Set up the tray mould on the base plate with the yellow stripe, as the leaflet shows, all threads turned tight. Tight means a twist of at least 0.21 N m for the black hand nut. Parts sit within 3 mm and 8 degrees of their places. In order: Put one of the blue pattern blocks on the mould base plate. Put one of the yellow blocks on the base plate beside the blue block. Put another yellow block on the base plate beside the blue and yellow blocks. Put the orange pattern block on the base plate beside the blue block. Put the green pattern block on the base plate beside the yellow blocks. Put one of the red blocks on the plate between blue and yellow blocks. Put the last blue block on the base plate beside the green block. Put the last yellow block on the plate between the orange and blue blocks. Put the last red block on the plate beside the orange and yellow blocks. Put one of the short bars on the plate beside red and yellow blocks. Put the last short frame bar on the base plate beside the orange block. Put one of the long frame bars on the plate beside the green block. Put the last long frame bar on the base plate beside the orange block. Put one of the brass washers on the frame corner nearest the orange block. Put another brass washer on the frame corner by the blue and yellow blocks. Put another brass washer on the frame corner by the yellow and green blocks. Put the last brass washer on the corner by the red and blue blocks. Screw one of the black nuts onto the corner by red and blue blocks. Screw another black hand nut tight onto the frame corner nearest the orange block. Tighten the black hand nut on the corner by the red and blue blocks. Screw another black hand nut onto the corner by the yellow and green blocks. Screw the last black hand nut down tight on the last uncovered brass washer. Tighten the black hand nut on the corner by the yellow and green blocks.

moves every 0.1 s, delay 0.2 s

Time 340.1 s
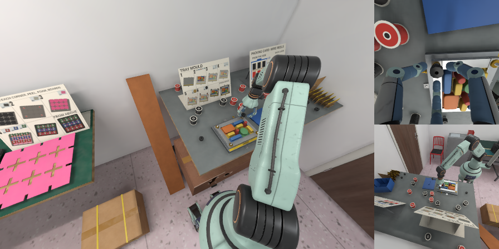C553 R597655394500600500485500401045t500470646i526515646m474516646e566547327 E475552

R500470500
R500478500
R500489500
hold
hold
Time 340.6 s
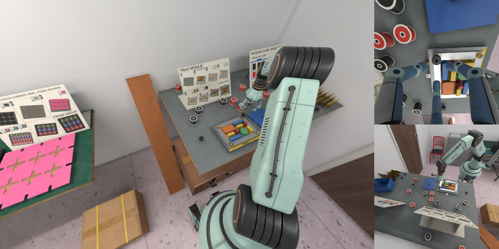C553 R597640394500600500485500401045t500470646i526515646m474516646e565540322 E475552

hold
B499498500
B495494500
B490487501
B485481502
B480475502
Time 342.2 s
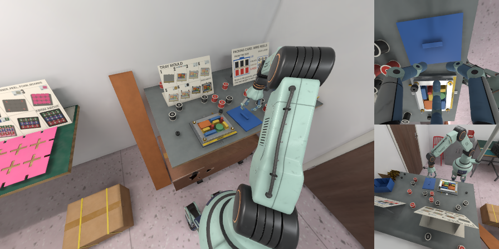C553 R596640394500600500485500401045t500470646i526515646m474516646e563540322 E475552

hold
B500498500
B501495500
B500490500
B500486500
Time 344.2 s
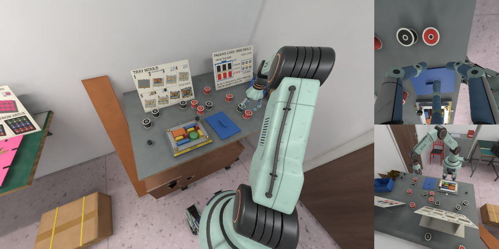C553 R597640394500600500485500401045t500470646i526515646m474516646e563540321 E475552

B500461500
B500462500
B500462500
B500463500
B500464500
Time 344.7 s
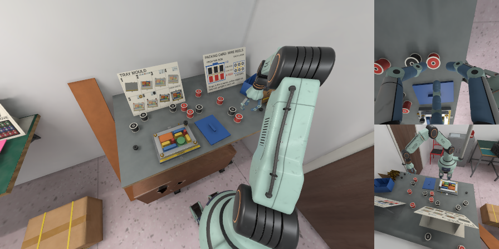C553 R597640394500600500485500401045t500470646i526515646m474516646e563540321 E475552

B500467500
B500468500
B500470500
B500472500
B500474500
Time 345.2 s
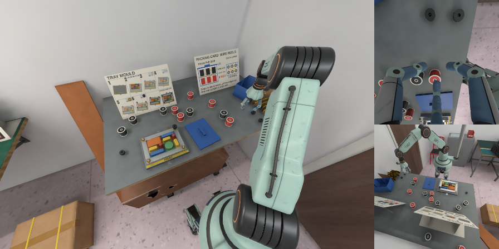C553 R597640394500600500485500401045t500470646i526515646m474516646e563540321 E475552

B500476500
B500479500
B500482500
B500485500
B500488500
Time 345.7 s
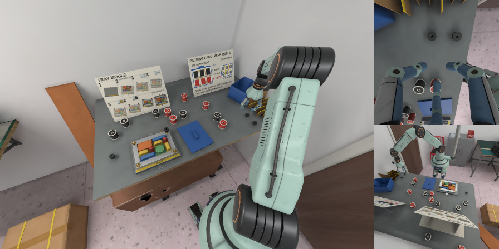C553 R597640394500600500485500401045t500470646i526515646m474516646e564540321 E475552

B500491500
B500494500
hold
hold
hold
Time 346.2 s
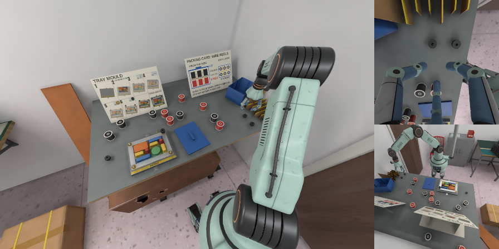C553 R596640394500600500485500401045t500470646i526515646m474516646e565540322 E475552

R506506497500499500500t500501500i499499500m501499500
R514513495500497500500t500505499i494496498m506496498
R523521491500496500500t500502499i497498499m503498499
R530527488500495500500t500506498i492496497m508496497
R532529488500495500500t500501500i499500500m501500500
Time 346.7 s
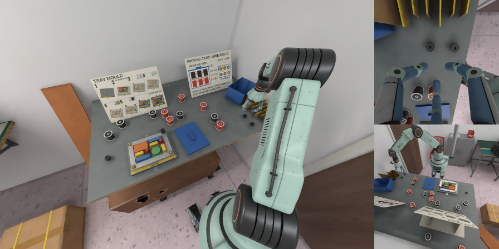C553 R601644392500600500488500401038t500472646i523513646m477513646e566541322 E475552

R530528488500496500500t500505499i494497498m505497498
R524523490500496500500t500497501i505502502m496502502
R516514494500497500500
R508507496i505503502
R503502499t500499501
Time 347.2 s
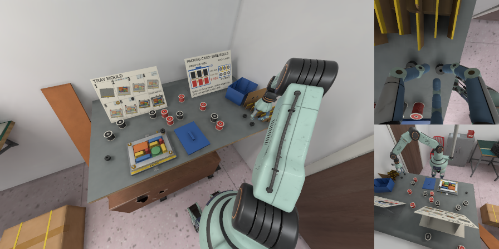C553 R616658386500600500496500400033t500474645i521512645m479512645e576548324 E475552

hold
R500500500
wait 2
R492499494500499500500
R484499488
R485506489
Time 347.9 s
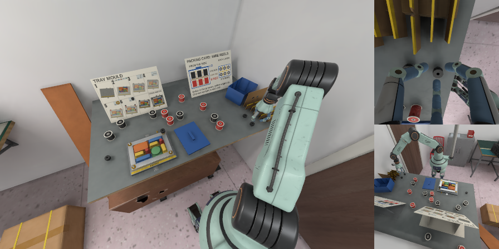C553 R617659386500600500497500400039t500472647i524514646m476514646e577549324 E475552

R490515492
R495519496500500500500
R499517499
R500515500
R500513500
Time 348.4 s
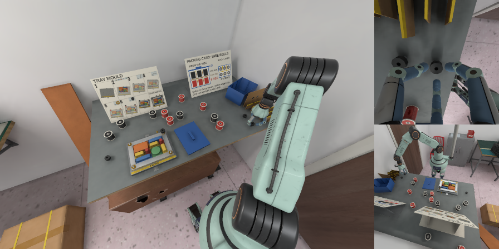C553 R611665381500600500498500400039t500472647i524514646m476514646e575547324 E475552

R500508500
hold
hold
hold
hold
R501498501
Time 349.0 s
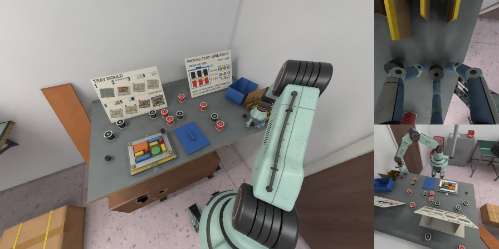C553 R611669381500600500498500400039t500472647i524514646m476514646e576550325 E475552

R502496502
R502496501
hold
R500500500
hold
Rt500506500i495497500m504497500
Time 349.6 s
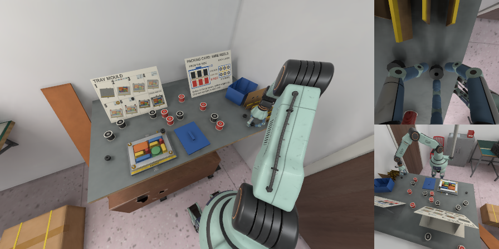C553 R612668382500600500498500400039t500472647i524514646m476514646e576549325 E475552

Rt500503500i499499500m501499500
Rt500505498i494496498m506497498
Rt500505500i496498500m504498500
Rt500504501
Rt500498501i502501501m502499501
Rt500502499i497498499m502499499
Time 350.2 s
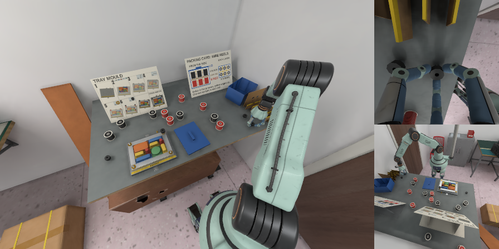C553 R612668382500600500498500400027t500479646i519511646m481511646e576549325 E475552

Rt500506497i492495497m506496497
Rt500507497m506496497
Ri493496497m506496497
Ri494496497
hold
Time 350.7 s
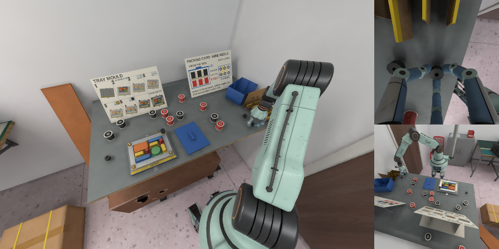C553 R612668382500600500498500400025t500479646i518510646m482510646e576549325 E475552

hold
R498491499500498500500
R494481499500494500500
R487477497500481500500
R480476495500467500500
R471478493500458500500t500507497m507495496
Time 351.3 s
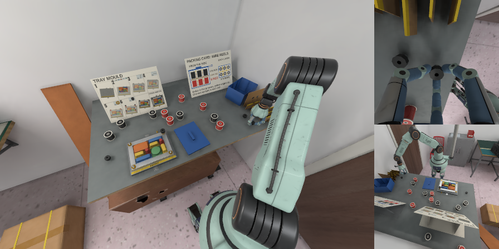C553 R610663381500600500506500400025t500479646i517510646m482510646e574547324 E475552

R464480491500453500500t500508497i493494496m508495496
R458482490499451500500t500509496i491494495m509494495
R454484489499451501500
R451487488499452501500
R448489488499452501500
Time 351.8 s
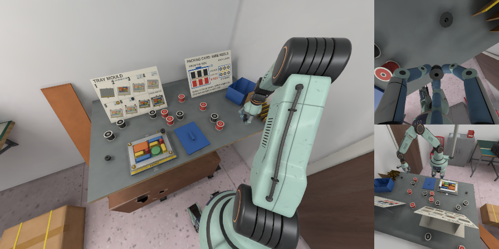C553 R591651377501600501579499438024t500480646i517510646m483510645e563534317 E475552

R445490488499451501500
R445492487500452501500
R446494487500454501500
R444495487499453500500
R443496487499454500500
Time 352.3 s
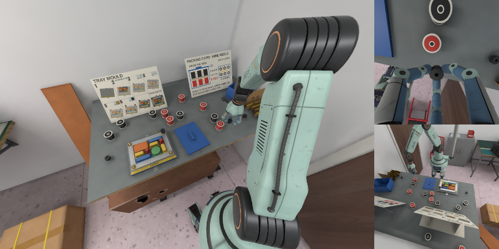C553 R562646370501600501597499525024t500480646i517510646m483510645e549525309 E475552

R444497487499456501500
R445497487499456501500
R445498487499456501500
R444499487499456501500
R445500488499457501500i492494496m509493496
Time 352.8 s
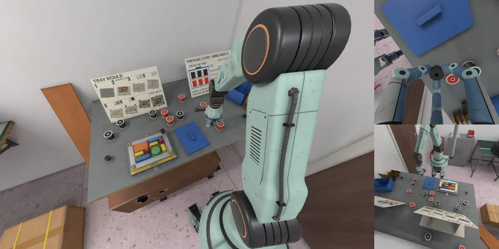C553 R530644363501600500543499590024t500480646i517510646m483510645e536520302 E475552

R443500487499456501500
R443501487500456501500
R443501487500455501500
R444502487499455501500
R444502487499456501500
